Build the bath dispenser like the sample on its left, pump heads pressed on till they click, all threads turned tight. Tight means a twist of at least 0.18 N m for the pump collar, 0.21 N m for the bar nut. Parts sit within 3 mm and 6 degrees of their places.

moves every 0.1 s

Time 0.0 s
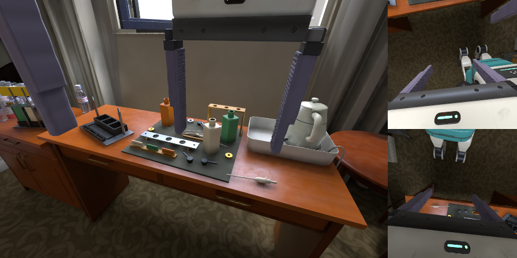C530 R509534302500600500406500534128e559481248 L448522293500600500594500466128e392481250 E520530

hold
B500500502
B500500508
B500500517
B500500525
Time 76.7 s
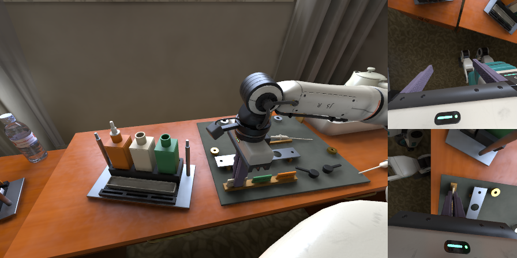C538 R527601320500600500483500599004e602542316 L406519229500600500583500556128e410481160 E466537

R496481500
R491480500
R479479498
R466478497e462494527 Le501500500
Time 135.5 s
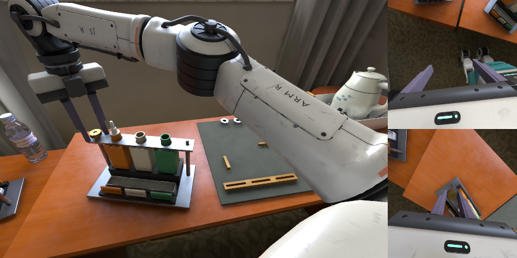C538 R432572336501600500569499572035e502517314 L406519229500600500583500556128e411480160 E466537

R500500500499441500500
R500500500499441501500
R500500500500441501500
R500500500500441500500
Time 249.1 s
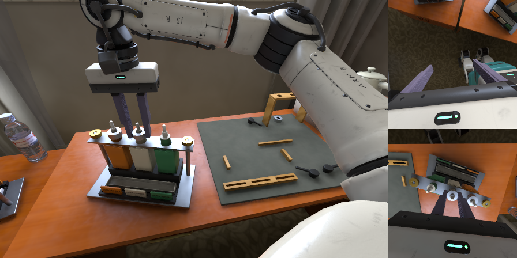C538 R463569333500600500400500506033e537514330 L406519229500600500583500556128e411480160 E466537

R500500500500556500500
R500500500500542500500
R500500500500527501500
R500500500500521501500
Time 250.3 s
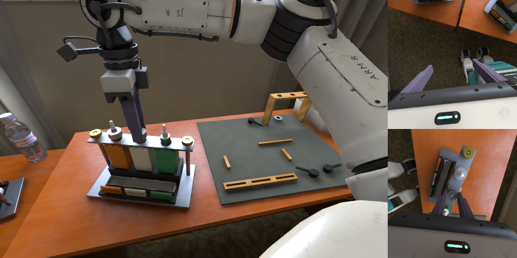C538 R463569333500600500491500600033e538508328 L406519229500600500583500556128e411480160 E466537

R500500500500519500500e500495498
R500500500500519500500
R500500500500522500500
R500500500499535500500
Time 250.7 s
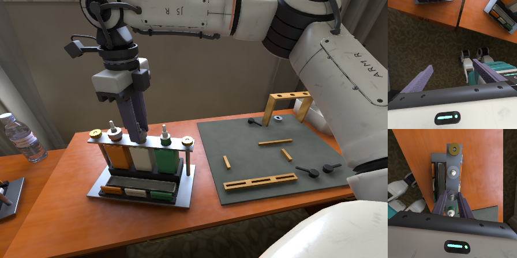C538 R463569333500600500528500596033e538507327 L406519229500600500583500556128e411480160 E466537

R500500500499549500500e500491495
R500500500500557500500
R500500500500556500500
R500500500500542500500
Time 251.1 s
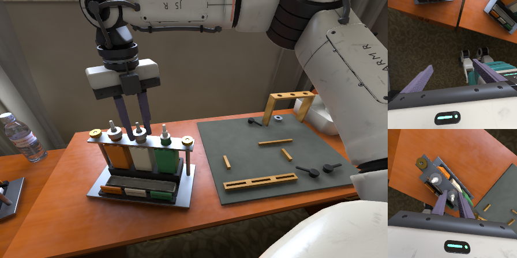C538 R463569333500600500588500547033e537503325 L406519229500600500583500556128e411480160 E466537

R500500500500527500500
R500500500500520500500
R500500500500519500500
R500500500500519500500
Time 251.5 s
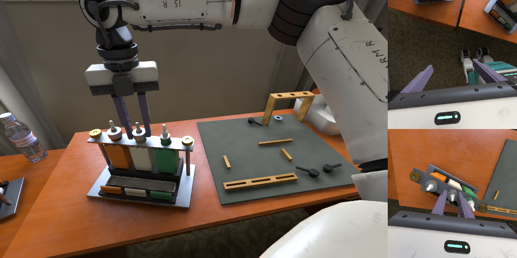C538 R463569333500600500599500517033e537501324 L406519229500600500583500556128e411480160 E466537

R500500500500519500500
R500500500500519501500e500494497
R500500500500519501500
R500500500500520500500
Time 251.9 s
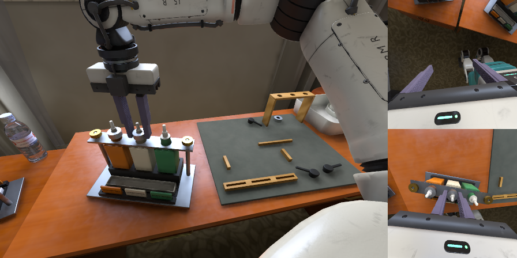C538 R463569333500600500599500488033e537499323 L406519229500600500583500556128e411480160 E466537

R500500500500519500500
R500500500500519501500
R500500500500522500500
R500500500500535500500
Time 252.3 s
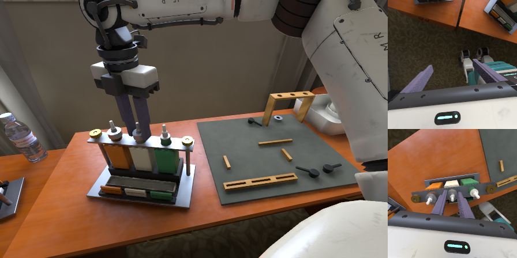C538 R463569333500600500589500455033e537498321 L406519229500600500583500556128e411480160 E466537

R500500500500550501500
R500500500500557500500e498487490
R500500500500554500510
R500500500500534500508
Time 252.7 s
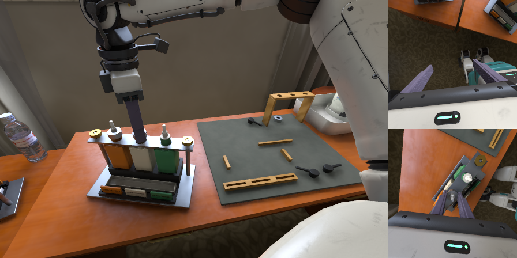C538 R463569333500600500538500408033e536493318 L406519229500600500583500556128e411480160 E466537

hold
hold
hold
hold
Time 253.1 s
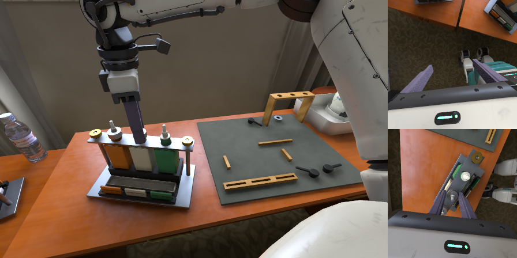C538 R463569333500600500529500404041e536492317 L406519229500600500583500556128e411480160 E466537

R500500500500496500500
R500500500500476500500
R500500500500455500500
R500501501500445500500
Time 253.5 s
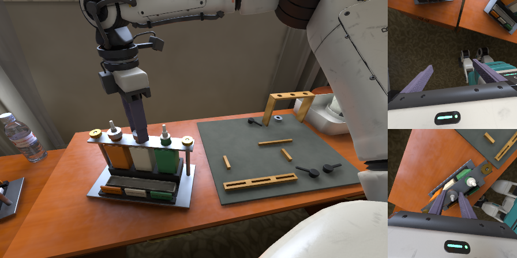C538 R463569333500600500568500426041e536495319 L406519229500600500583500556128e411480160 E466537

R500501500500443500500e503510508
R500500500500443500500
R500499500500446500500
R500500500500459500500
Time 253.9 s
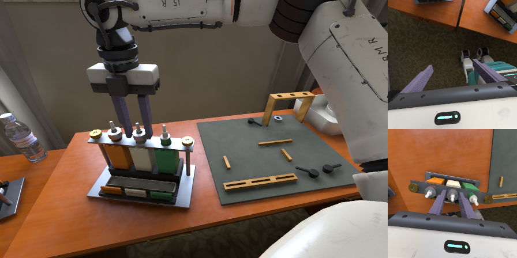C538 R463570333500600500600500499041e537500323 L406519229500600500583500556128e411480160 E466537

R500500500500473501500
R500500500500480500500
R500500500501481500500
R500501500500482500500
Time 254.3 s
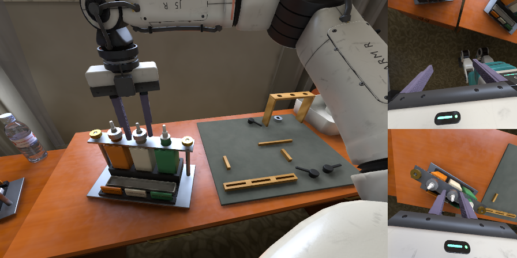C538 R463570333500600500595500530041e537502324 L406519229500600500583500556128e411480160 E466537

R500501500500479500500
R500500500500466500500
R500500500500451500500e501506503
R500500500500445500500
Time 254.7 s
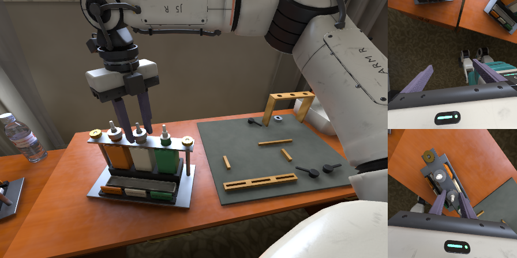C538 R463570333500600500571500571041e538504326 L406519229500600500583500556128e411480160 E466537

R500500500500443500500
R500500500500443500500
R500500500500443500500
R500500500500443500500e500507503
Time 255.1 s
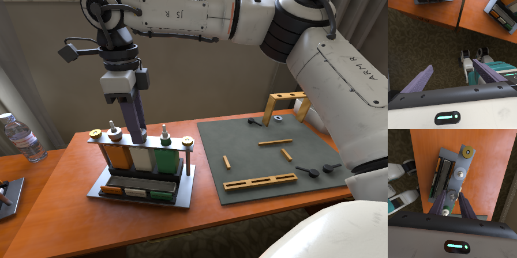C538 R463570333500600500482500598041e537509328 L406519229500600500583500556128e411480160 E466537

R500500500500443500500
R500500500500443500500
R500500500500443500500
R500500500500443500500e500505502
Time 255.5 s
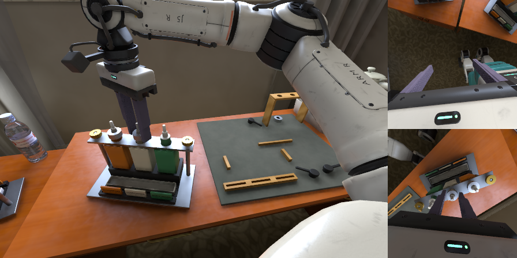C538 R463570333500600500420500560041e537512329 L406519229500600500583500556128e411480160 E466537

R500500500500443500500
R500500500501443500500
R500500500500443500500
R500500500500443500500
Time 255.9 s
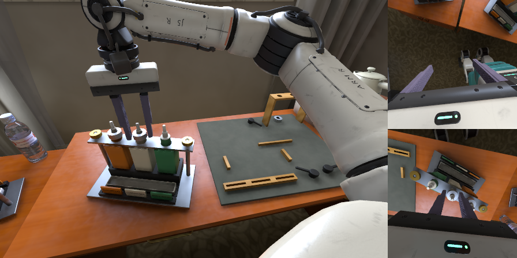C538 R463570333499600500402499478041e537515330 L406519229500600500583500556128e411480160 E466537

R500500500500443500500
R500500500500443500500e499504501
R500500500501447500483
R500500500501467500500
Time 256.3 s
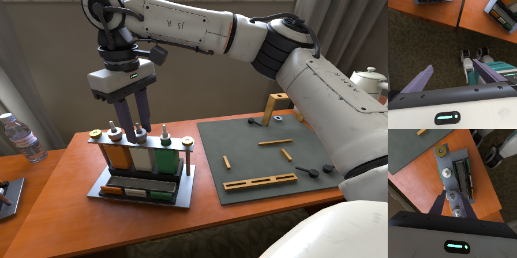C538 R463570333499600500457500410041e537518331 L406519229500600500583500556128e411480160 E466537

hold
R500500500500498500500
hold
hold
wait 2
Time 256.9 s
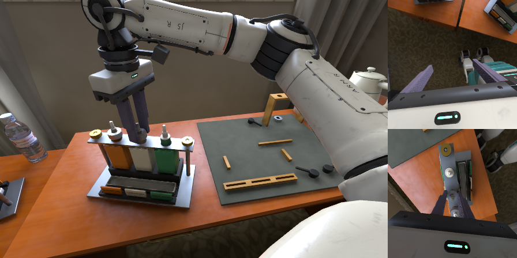C538 R463570333499600500461500408033e536518331 L406519229500600500583500556128e411480160 E466537

R500500500500524500500
R500500500500548500500
R500500500500557500500e501491497
R500500500499557500500
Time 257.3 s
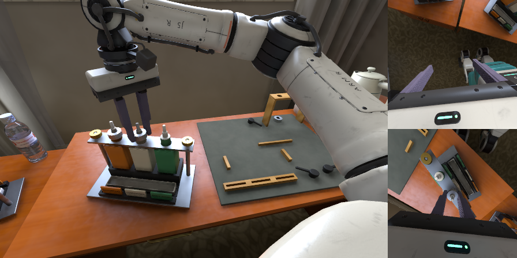C538 R463570333500600500417500444033e537516330 L406519229500600500583500556128e411480160 E466537

R500500500499557500500
R500500500500557500500
R500500500500557500500
R500500500500557500500e502491497
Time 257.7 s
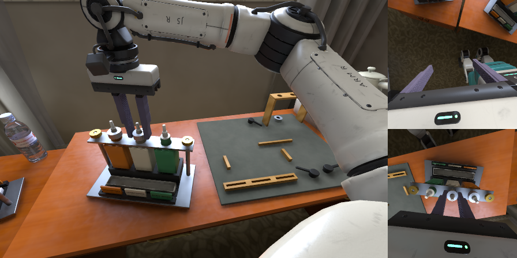C538 R463570333500600500401500515033e537513329 L406519229500600500583500556128e411480160 E466537

R500500500500557500500
R500500500500557500500
R500500500500557500500
R500500500500557500500
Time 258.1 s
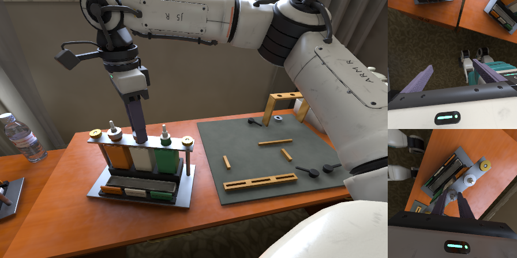C538 R463570333500600500447500585033e537510328 L406519229500600500583500556128e411480160 E466537

R500500500500557501500e501490496
R500500500500557501500
R500500500500557500500
R500500500499557500500
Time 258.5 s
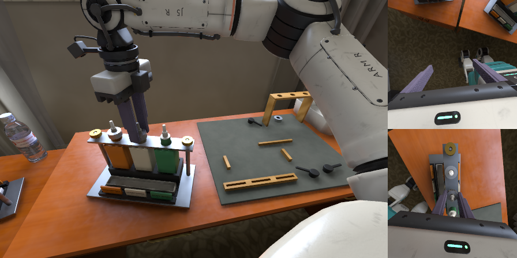C538 R463570333500600500539500592033e538506327 L406519229500600500583500556128e411480160 E466537

R500500500500557500500e500489495
R500500500500557500500
R500500500500557500500
R500500500500557500500e500489493
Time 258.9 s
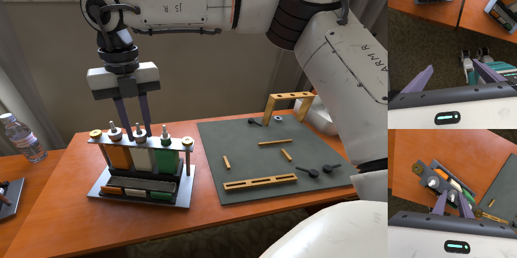C538 R463570333500600500595500530033e537502325 L406519229500600500583500556128e411480160 E466537

R500500500500557501500
R500500500500557501500
R500500500500557501500
R500500500500491500500
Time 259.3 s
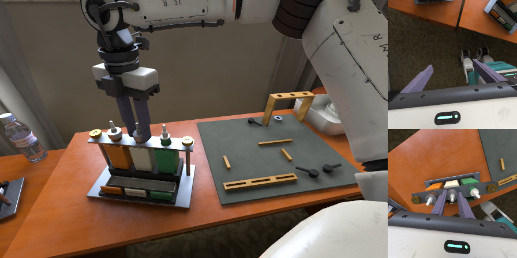C538 R463570333499600501586501449034e537498322 L406519229500600500583500556128e411480160 E466537

hold
hold
hold
hold
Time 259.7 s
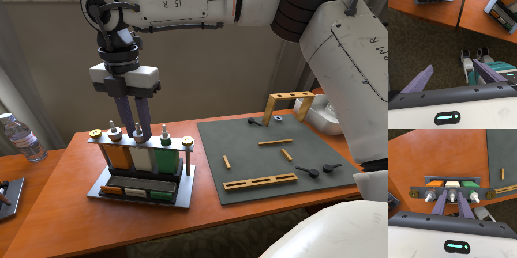C538 R463570333499600501597501476033e537500323 L406519229500600500583500556128e411480160 E466537

R500500500500516500500
R500500500500533500500e497491494
R500500500500540500500
R500500500500540500500
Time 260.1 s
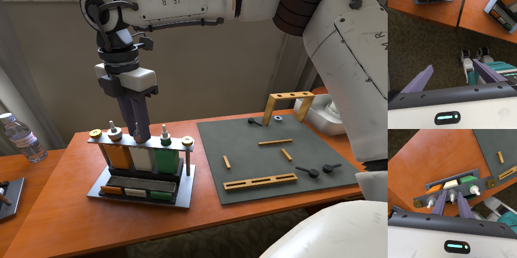C538 R463570333500600501581501441033e537497321 L406519229500600500583500556128e411480160 E466537

R501500500500541499500
R501500500500539499510
R501500500500526500508
hold
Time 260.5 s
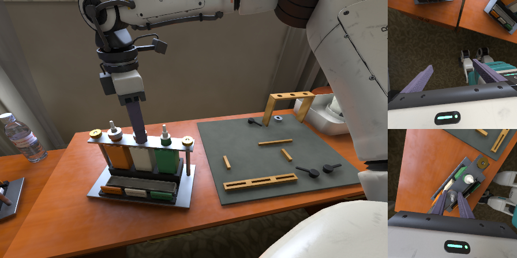C538 R463570333501600501543500410033e536494319 L406519229500600500583500556128e411480160 E466537

hold
hold
hold
hold
hold
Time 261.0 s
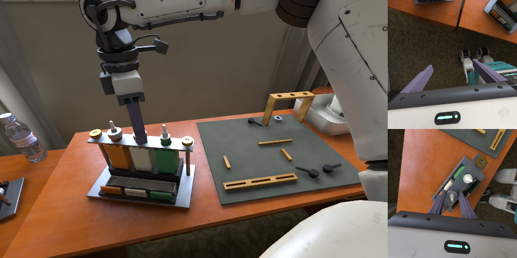C538 R463570333500600501541500409041e536494319 L406519229500600500583500556128e411480160 E466537

R500492500
R500483500
R500475500
R501472501500500500515
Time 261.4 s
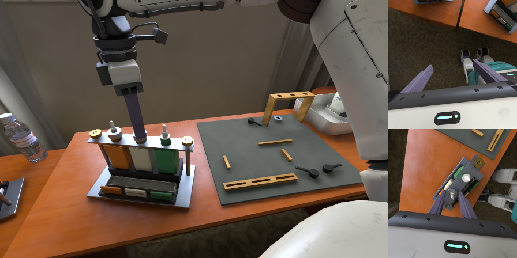C538 R463565333500600501541500409041e536492318 L406519229500600500583500556128e411480160 E466537

R505478507
R512488515
R522496528
R530501537
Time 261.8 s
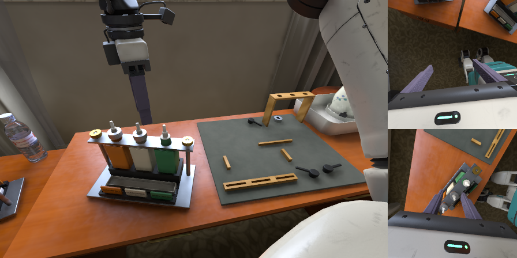C538 R467557338500600501541500409056e540492318 L406519229500600500583500556128e411480160 E466537

R536505542
R541508543e525509508
R544510541e528512509
R545512538501499500500e531518511
